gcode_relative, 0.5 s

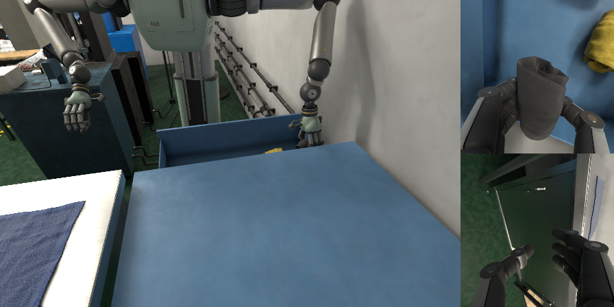R 423 -302 898, 72 26 -64, 61 21 77, 27, tips 0 -14 145, 23 31 147, 0 31 147, -23 31 147. L 257 583 780, 22 13 -97, -83 -50 -25, 27, tips 0 27 145, 23 -16 146, 0 -17 147, -23 -15 146. Base. Camera 1078 415 1378, -77 -15 -62, -18 98 -2

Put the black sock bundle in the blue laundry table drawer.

T1 G91 G1 X0.3 Y0.3 Z0.0 A0.0 B0.0 C0.0 S27.5
T2 G91 G1 X0.9 Y-0.7 Z-29.3 A0.0 B0.0 C0.0 S24.6
